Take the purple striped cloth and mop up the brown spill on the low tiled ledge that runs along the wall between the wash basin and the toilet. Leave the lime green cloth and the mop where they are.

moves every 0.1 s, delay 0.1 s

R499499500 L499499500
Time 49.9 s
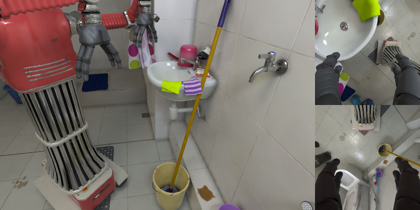C532 R446553399500600500558500581126t518426647i518574647m482574647r482426647e382506349 L478552510500600500442500418126t518574647i518426647m482426647r482574647e446529576

hold
L499499500
L498500498499501501500
L497502496498503502500
L496503494497504503500
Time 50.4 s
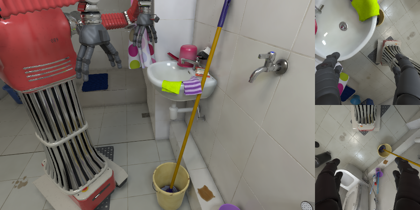C532 R446553399500600500558500582126t518426647i518574647m482574647r482426647e382506348 L478552509499600499441499419126t518574647i518426647m482426647r482574647e446529576

L494503492496504504500
L493504491496505505500
L492505489495506506500
L491506487494507507500
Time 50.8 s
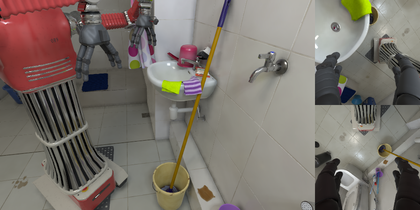C532 R446553399500600500558500581126t518426647i518574647m482574647r482426647e382506348 L475554506493600494436491424126t518574647i518426647m482426647r482574647e446529576

L489506486492508508500
L488506485492508508500
L487506483491508509500
L487505482490507509500
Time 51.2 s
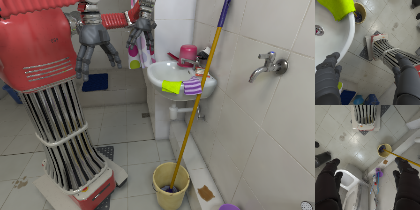C532 R446553399500600500558500581126t518426647i518574647m482574647r482426647e382506348 L471557499480597485430476433126t518574647i518426647m482426647r482574647e446529576

L485504481488507510500
Re500500499 L484503480487507511500e501506499
L484502478486507512500e501504498
L484500477485506512500e501503499
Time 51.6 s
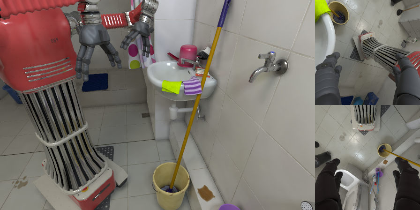C532 R446553399500600500558500582126t518426647i518574647m482574647r482426647e382506348 L463559489462588471429452448126t518574647i518426647m482426647r482574647e447529575

L484499477484505512500e500503499
R499498501e500500499 L485498477484503512500e501504499
L487496476483502512500e500503499
L490494475482500512500e500502499
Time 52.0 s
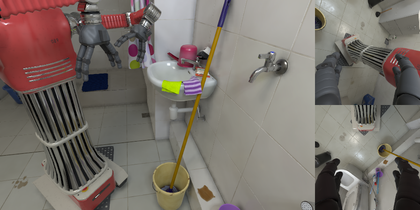C532 R446553399500600500558500581126t518426647i518574647m482574647r482426647e382506348 L457559480448573457436433464126t518574647i518426647m482426647r482574647e447529575

L493493476482498513500e499504498
L496492475481496513500e500505499
L500491475481494512500
L505492475482491512500e499504500
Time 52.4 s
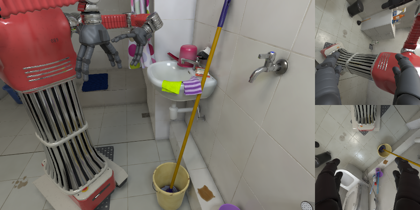C532 R446553399500600500558500582126t518426647i518574647m482574647r482426647e382505349 L455555469438549438450415482126t518574647i518426647m482426647r482574647e448530574

L511492476483488512500e500506499
L517492476484484512500e500506500
Re501501500 L525491474485480512500e500503500
L531491474488477513500e501502499
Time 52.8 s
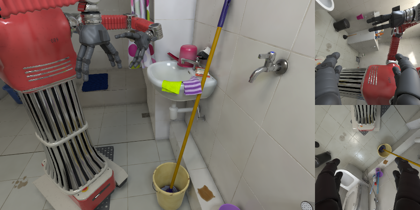C532 R446553399500600500558500582126t518426647i518574647m482574647r482426647e382505349 L461552458446522419468405496126t518574647i518426647m482426647r482574647e448531574

L536488475491475513500e502501498
L539487478493474515500
L538484481495474516500
L537486484497475518500
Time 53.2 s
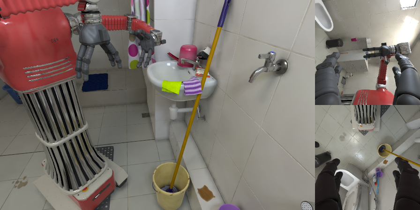C532 R446552399500600500558500581126t518426647i518574647m482574647r482426647e382505349 L477547448475502403488401501126t518574647i518426647m482426647r482574647e448533574

L536484486498476519500e502501498
L534485488498477520500e502503498
L532486491498478521500e503502497
L529489494499479523500
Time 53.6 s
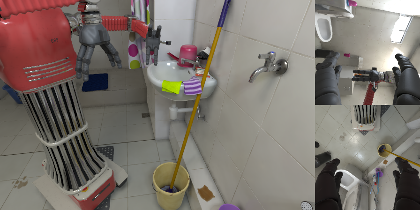C532 R446552399500600500558500581126t518426647i518574647m482574647r482426647e382505349 L495541442513497401519402505126t518574647i518426647m482426647r482574647e449534573

L527491496499481524500
L524495497499482525500
L522498499500482526500
L518501501500483526500
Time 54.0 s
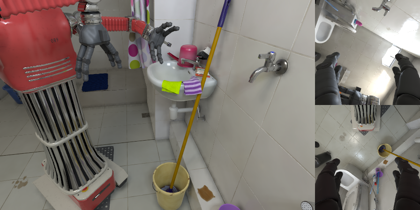C532 R446553399500600500558500582126t518426647i518574647m482574647r482426647e382505349 L505539441536504407547413514126t518574647i518426647m482426647r482574647e450535571

L514503501500485525500
L512505502501487524500
L509506502501488522500e507500493
L507507503501489522500e507498493
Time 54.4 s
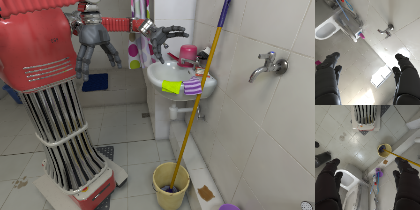C532 R446553399500600500558500581126t518426647i518574647m482574647r482426647e382505349 L512543442551522417572437527126t518574647i518426647m482426647r482574647e454536568

L505507504501489521500e507496493
L504508505502490521500e507498492
L502508506503489521500e507496493
L500509506503489520500e507493493
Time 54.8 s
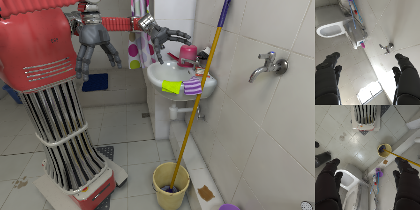C532 R446552399500600500558500581126t518426647i518574647m482574647r482426647e382506349 L514546443553538424583458537126t518574647i518426647m482426647r482574647e456535566

L498509507503489519500e506493494
L496509509504490519500e505494495
L495509510504490519500e505493494
L494507511504489519500e505492494
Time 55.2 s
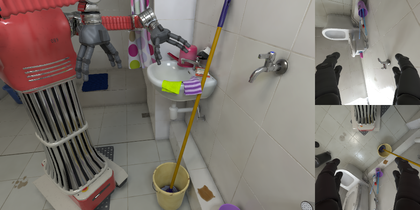C532 R446553399500600500558500581126t518426647i518574647m482574647r482426647e382505349 L513551447551556435585480549126t518574647i518426647m482426647r482574647e459532563

L494507513505487519500e505491495
L494507515505487519500e505492493
L494506516505486518500e504491496
L494506518505484518500e504490495
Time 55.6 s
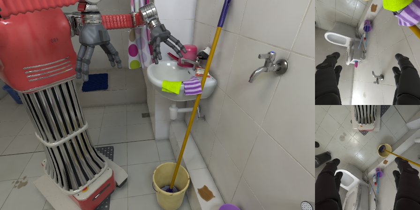C532 R446553399500600500558500582126t518426647i518574647m482574647r482426647e382505349 L510555453544573447578499563126t518574647i518426647m482426647r482574647e460529561

L494505520505483518500e503491496
L495504520505483517500e503492496
L495503521505482517500e503492497
Re500501500 L494502522506481516500e502491497
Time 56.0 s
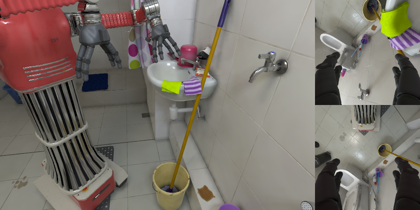C532 R446552399500600500558500581126t518426647i518574647m482574647r482426647e382505349 L508559461535586462558511580126t518574647i518426647m482426647r482574647e461525560

L494501522506481515500e501492497
L494499522505481514500e500492497
L494498521505482513500e500492498
L494497521506482512500e501492497
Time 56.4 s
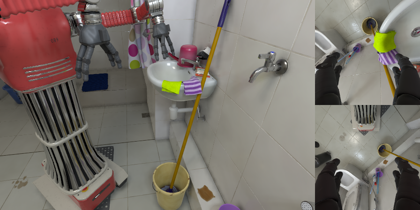C532 R446553399500600500558500581126t518426647i518574647m482574647r482426647e382505349 L505559471523594477531515594126t518574647i518426647m482426647r482574647e462522559

L494497519506483511500e501493497
L494496518505484510500e500492498
L494495516505486508500
L494494515505488507500
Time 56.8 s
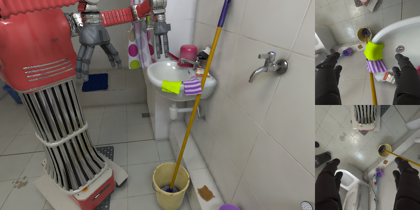C532 R446553399500600500558500581126t518426647i518574647m482574647r482426647e382505349 L503559479513599489506511599126t518574647i518426647m482426647r482574647e462519558

L494494514504489507500
L495495512504490506500e499494500
L495495511504491505500
L495495509503492504500
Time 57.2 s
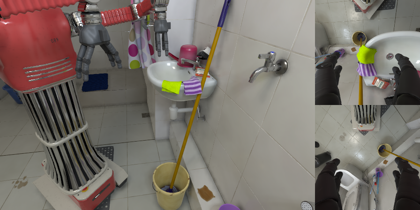C532 R446553399500600500558500581126t518426647i518574647m482574647r482426647e382505349 L500557484505600496489504599126t518574647i518426647m482426647r482574647e462517558

L496496507502494503500
L497496506502495502500
L498497504
L498497502501498501500
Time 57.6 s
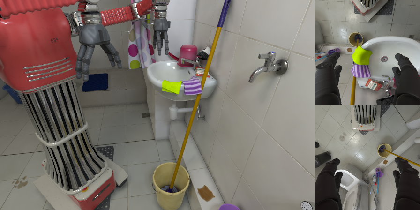C532 R446553399500600500558500582126t518426647i518574647m482574647r482426647e382505349 L499556487501600500481500598126t518574647i518426647m482426647r482574647e462516558

L499498501
hold
hold
hold
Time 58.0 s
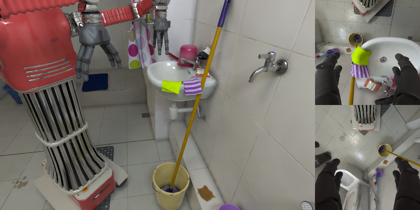C532 R446553399500600500558500581126t518426647i518574647m482574647r482426647e382505349 L499556487500600500480500598126t518574647i518426647m482426647r482574647e462516558

hold
L499498501
hold
hold
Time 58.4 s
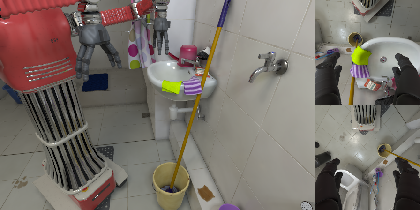C532 R446553399500600500558500581126t518426647i518574647m482574647r482426647e382505349 L499556487500600500480500598126t518574647i518426647m482426647r482574647e462516558

hold
L507501499t500496500i500504500m500504500r500496500
L517504498t500493500i500507500m500507500r500493500
L529509496t500491500i500509500m500509500r500491500e508497487
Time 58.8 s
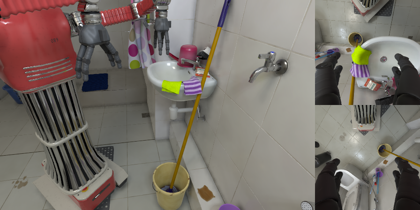C532 R445553399500600500558500581126t518426647i518574647m482574647r482426647e382505349 L501556487500600500480500598126t518571647i518429647m482429647r482571647e462516557

L537513494t500490500i500510500m500510500r500490500e510496483
L543516493t500491500i500510500m500510500r500490500e513496477
L544519493t500493500i500511500m500511500r500489500
L544523493t500495500i500511500m500511500r500489500
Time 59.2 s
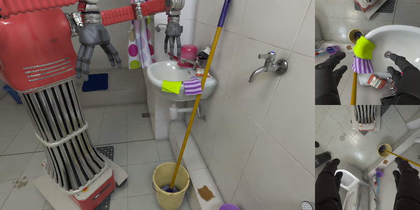C532 R446552399500600500558500582126t518426647i518574647m482574647r482426647e382505349 L517562485499600500480500598102t518559647i518441647m482441647r482559647e466514550

L541526492500501499500t500495500i500511500m500511500r500489500
L540527492t500494500i500511500m500511500r500489500
L536525493t500493500i500511500m500511500r500489500
L528520495t500492500i500511500m500511500r500489500
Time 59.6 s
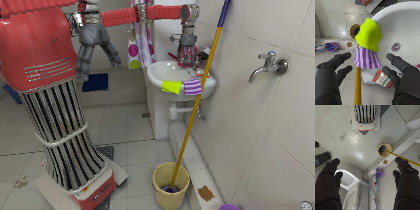C532 R446553399500600500558500581126t518426647i518574647m482574647r482426647e382505349 L536574481499600500481499598078t518551647i518456647m482456647r482544647e474517535

L520514496t500491500i500510500m500510500r500489500
L510506498t500491500i500505500m500505500r500495500
Lt500491500i500504500m500504500r500496500
Lt500495500
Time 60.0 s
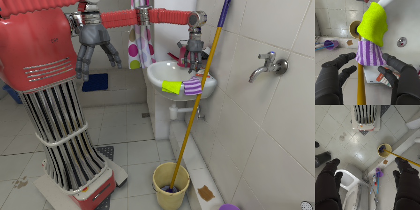C532 R446553399500600500558500581126t518426647i518574647m482574647r482426647e382505349 L541579480500600500481500598058t518539647i518465647m482465647r482535647e476519529

Lt500495500
L499500501t500498499i500503499m500503499r500497499
L501509501t500493499i500511498m500511498r500489498
L502519501t500498500i500500499m500500499r500501500e501506498
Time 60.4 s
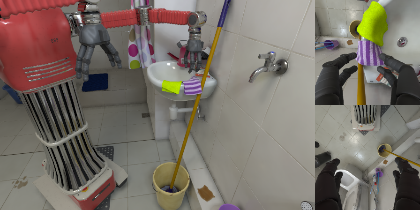C532 R446553399500600500558500581126t518426647i518574647m482574647r482426647e382505349 L541579480500600500481500598051t518535646i518468646m482468646r482532646e476519529

L503528501i500497501m500497501r500503501e501509497
L503529501i500495501m500495501r500505501e502511496
L502526501e501511497
L502518501e500509498
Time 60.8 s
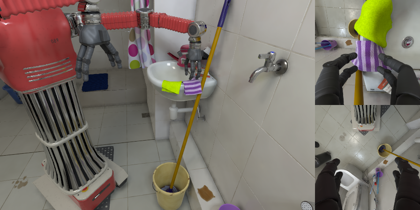C532 R446553399500600500558500581126t518426647i518574647m482574647r482426647e382506349 L543591480500600500481500598049t518533647i518468647m482468647r482532647e476523528

L500514500e500505498
L500510500
hold
hold
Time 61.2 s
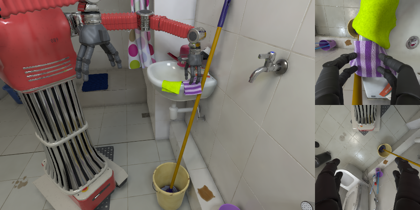C532 R445553399500600500558500582126t518426647i518574647m482574647r482426647e382505349 L543596480500600501481499598050t518533647i518467647m482467647r482532646e477525527

hold
Lr500501501
L499501501t500498500i500502500m500502500r500499501
Lt500495500i500505500m500505500r500496500
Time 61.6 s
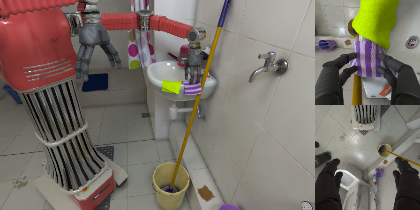C532 R445553399500600500558500582126t518426647i518574647m482574647r482426647e382505349 L543596480500600501481499598050t518533647i518467647m482467647r482532646e477525527

Lt500495500
Lt500495500i500505500m500505500r500495500
Lt500495500i500505500m500505500
Lt500495500i500505500m500505500
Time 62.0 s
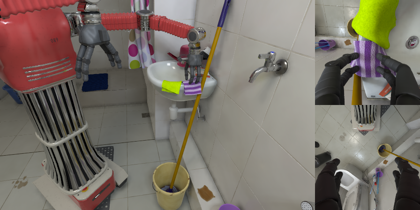C532 R445553399500600500558500581126t518426647i518574647m482574647r482426647e382505349 L543596480500600501480499598038t518527647i518473647m482473647r482530646e477525527

L500501500t500495500i500505500m500505500r500496501
Lt500495500i500505500m500505500
Lt500495500i500505500m500505500r500496501
Lt500494500i500506500m500505500r500495500
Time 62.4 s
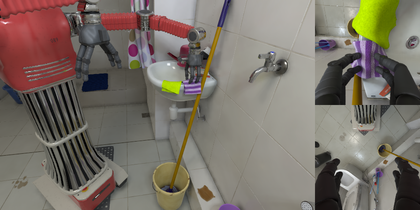C532 R445553399500600500558500581126t518426647i518574647m482574647r482426647e382505349 L543596480500600501480499598028t518521647i518477647m482478647r482528646e477525526

L499502501t500494500i500506500m500506500
Lt500494499i500506499m500506499r500495500
Lt500494499i500507499m500507499r500496500
Lt500494499i500507499m500507499r500496500
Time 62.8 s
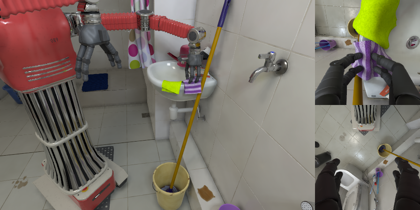C532 R445553399500600500558500582126t518426647i518574647m482574647r482426647e382505349 L543596480500600500481500598017t518514646i518481647m482481647r482523646e477525527

Lt500495500r500496500
Lt500496500i500502499m500506499r500496500
Lt500496500r500496500
Lt500495500m500505500r500496500
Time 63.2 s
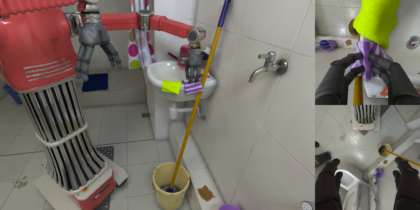C532 R445553399500600500558500582126t518426647i518574647m482574647r482426647e382505349 L543596480500600500481500598013t518510646i518481647m482486646r482519646e477525527

Li500502499m500504500
Lt500495500m500504500r500496500
Lt500495500i500502499m500505500
Lt500500499r500496501
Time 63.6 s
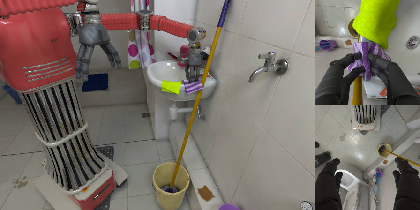C532 R445553399500600500558500582126t518426647i518574647m482574647r482426647e382505349 L543596480500600500481500598010t518506647i518480647m482490647r482515646e477525527

Lt500501500i500502500m500505500
Lm500506500r500495500
Lm500501499r500494499
Lt500494497i500510496m500510495r500490496
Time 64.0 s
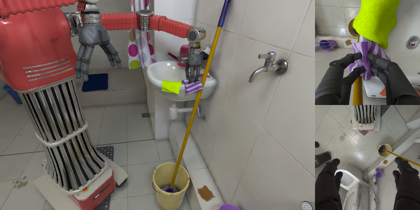C532 R445553399500600500558500581126t518426647i518574647m482574647r482426647e382505349 L543596480500600500481500598011t518506647i518479647m482492648r482514647e477525527

Lt500483491i500527488m500526485r500473487
Lt500473483i500541477m500540473r500461475
Lt500472481i500542474m500542468r500458471
Lm500542469
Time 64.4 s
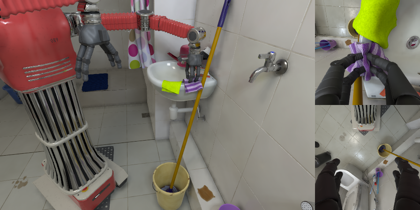C532 R445553399500600500558500581126t518426647i518574647m482574647r482426647e382505349 L543596480500600500481500598004t519503645i518483646m482492646r482512646e477525527

Lr500459472
hold
hold
hold
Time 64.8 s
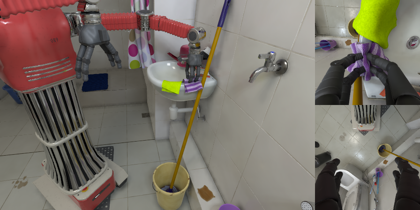C532 R445553399500600500558500581126t518426647i518574647m482574647r482426647e382505349 L543596480500600500481500598004t519503645i518483645m482492646r482512646e477525527

hold
hold
hold
hold
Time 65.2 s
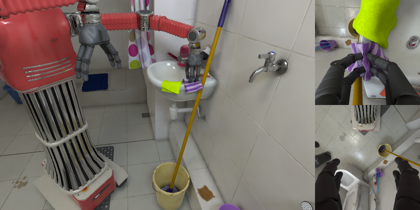C532 R445553399500600500558500581126t518426647i518574647m482574647r482426647e382505349 L543596480500600500481500598004t519503645i518483645m482492646r482512646e477525527

hold
hold
hold
hold
